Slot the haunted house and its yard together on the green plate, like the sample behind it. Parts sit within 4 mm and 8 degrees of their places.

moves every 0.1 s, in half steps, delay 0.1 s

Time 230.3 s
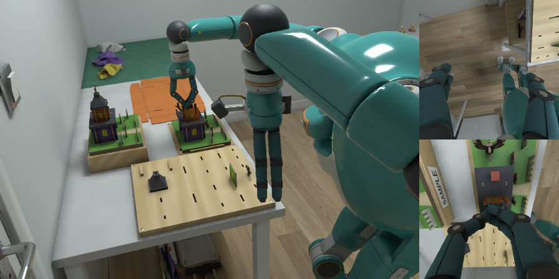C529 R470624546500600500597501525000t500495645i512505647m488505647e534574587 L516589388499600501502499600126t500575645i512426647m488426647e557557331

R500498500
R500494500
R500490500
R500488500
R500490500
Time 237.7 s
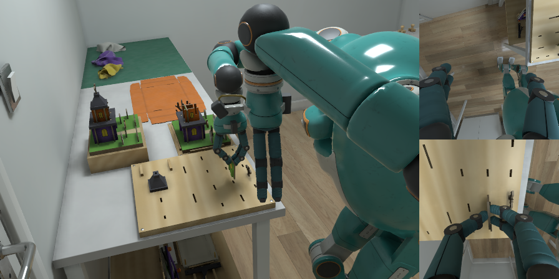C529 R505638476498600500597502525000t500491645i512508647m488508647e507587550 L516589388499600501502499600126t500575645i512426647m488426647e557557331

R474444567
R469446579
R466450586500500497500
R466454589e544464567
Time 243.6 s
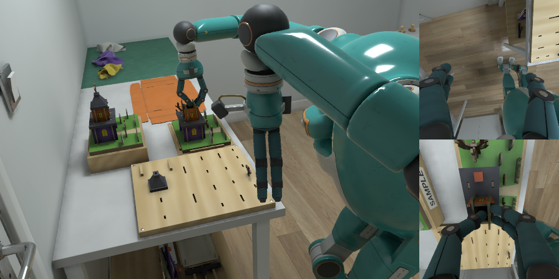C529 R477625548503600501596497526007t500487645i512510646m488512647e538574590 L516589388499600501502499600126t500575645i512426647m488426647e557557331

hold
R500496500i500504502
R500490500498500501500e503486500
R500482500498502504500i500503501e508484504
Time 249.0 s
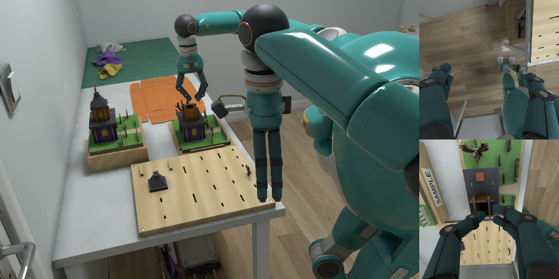C529 R477620548501600500597499525013t500484646i512515647m488514647e539571590 L516589388499600501502499600126t500575645i512426647m488426647e557557331

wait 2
R500504500
R500508500
R500508500
R500506500
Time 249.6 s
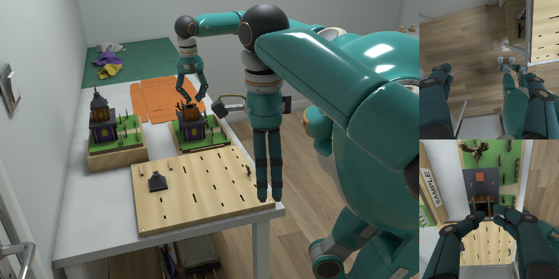C529 R477621548501600500597499525013t500484645i512515647m488515646e539572590 L516589388499600501502499600126t500575645i512426647m488426647e557557331

hold
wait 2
Rt500505500i500494499m500496500
hold
Rt500505500i500494500m500495500
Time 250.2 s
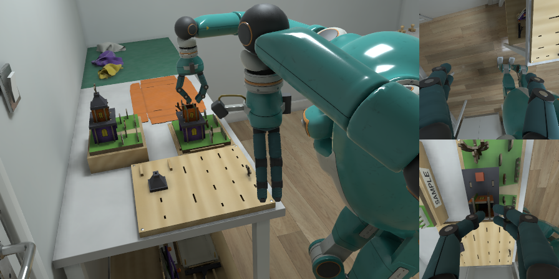C529 R477622548501600500597499525012t500485645i512514647m488514646e539572590 L516589388499600501502499600126t500575645i512426647m488426647e557557331

Rt500505500i500495500m500495500
Rt500505500i500496500m500495500
Rt500505500i500495500m500495500
Rt500501500i500499500m500499500
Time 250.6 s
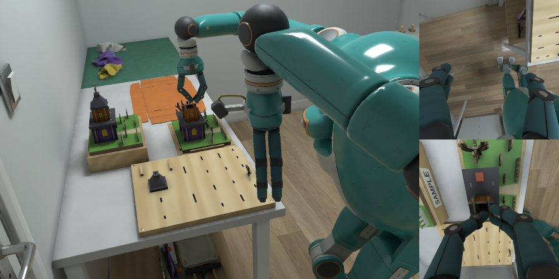C529 R477622548501600500597499525000t500492645i512507647m488508647e539572590 L516589388499600501502499600126t500575645i512426647m488426647e557557331

Rt500504498i500496499m500497499
Rt500504498m500497499
Ri500496499
Rt500502499i500498499
R500502500
R500506500
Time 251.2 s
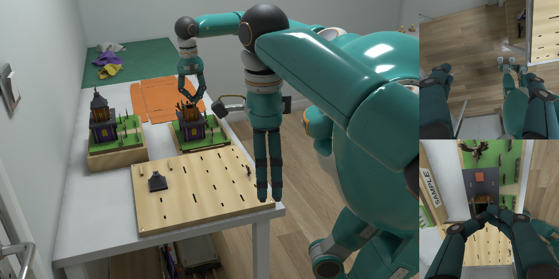C529 R477622548501600500597499525000t500495645i512504646m488505646e539572590 L516589388499600501502499600126t500575645i512426647m488426647e557557331

R500508500
R500508500
R500506500
R501504502
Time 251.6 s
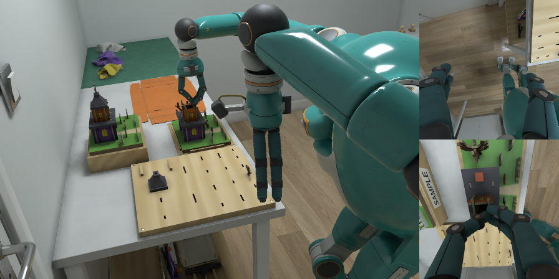C529 R477623548501600500597499525000t500495645i512504646m488505646e539573590 L516589388499600501502499600126t500575645i512426647m488426647e557557331

hold
R503502500
hold
hold
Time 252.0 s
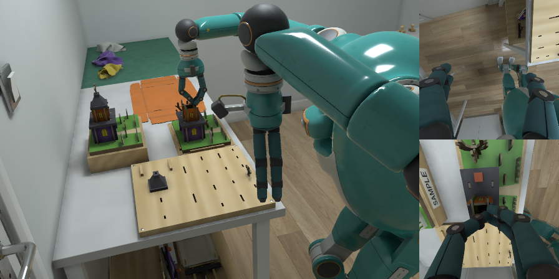C529 R478624548501600500597499525000t500495645i512504646m488505646e539573590 L516589388499600501502499600126t500575645i512426647m488426647e557557331

hold
R500502500
R497502500
R497502500
hold
R500502500
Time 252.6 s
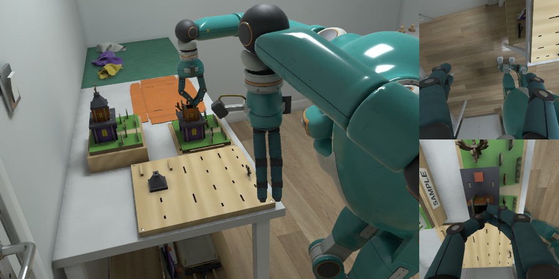C529 R477624548501600500597499525000t500495645i512504646m488505646e539573590 L516589388499600501502499600126t500575645i512426647m488426647e557557331

hold
hold
hold
R500494500
R500488500
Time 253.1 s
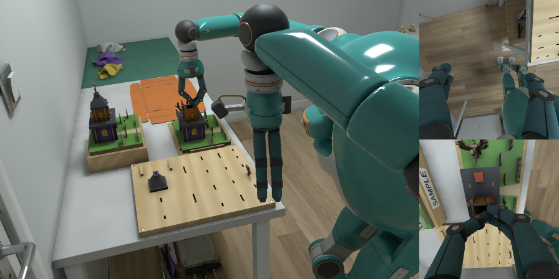C529 R477624548501600500597499525000t500495645i512504646m488505646e539573590 L516589388499600501502499600126t500575645i512426647m488426647e557557331

R500486500
R500490500
hold
hold
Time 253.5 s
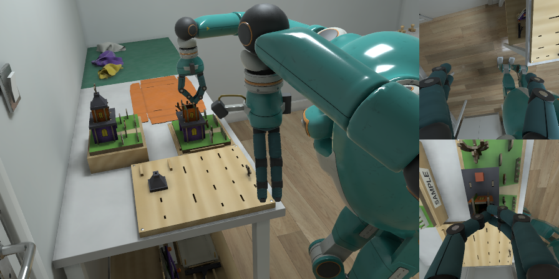C529 R477622548501600500597499525000t500495645i512504646m488505646e539572590 L516589388499600501502499600126t500575645i512426647m488426647e557557331

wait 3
Rt500501500i500499500m500500499
Rt500496500i500504500m500504500
Rt500491500i500509500m500508500
Rt500490501i500510500m500509501
hold
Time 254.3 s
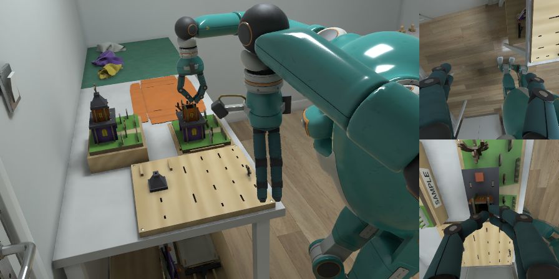C529 R477622548501600500597499525002t500489645i512509646m488509646e539572590 L516589388499600501502499600126t500575645i512426647m488426647e557557331

hold
hold
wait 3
R497492493t500493500i500507500m500508500
R493484482
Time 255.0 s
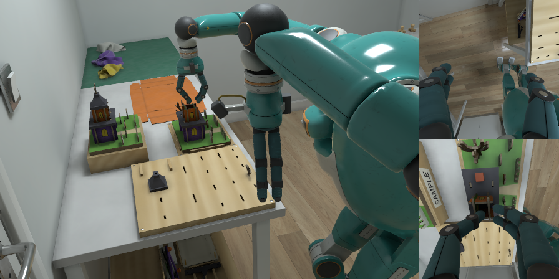C529 R477622548501600500597499525013t500484646i512515646m488514647e539572590 L516589388499600501502499600126t500575645i512426647m488426647e557557331

R485486458
R476492435
R470500414
R465504405
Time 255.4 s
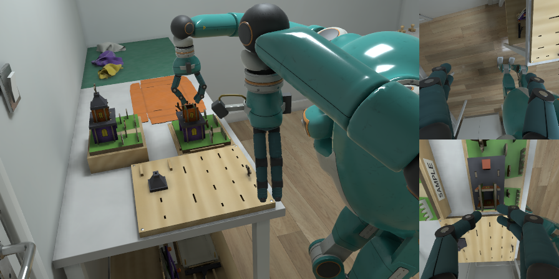C529 R473619537501600500597499525027t500478646i512521646m488522647e529574583 L516589388499600501502499600126t500575645i512426647m488426647e557557331

R464510404
R465514405
R466518407
R466520404
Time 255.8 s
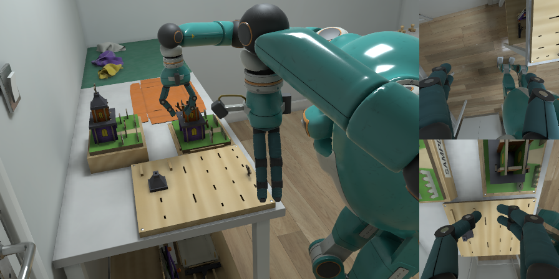C529 R467621519501600501597499525027t500477646i512522646m488522647e519576572 L516589388499600501502499600126t500575645i512426647m488426647e557557331

R468524405
R466526407
R464530408
R466534409
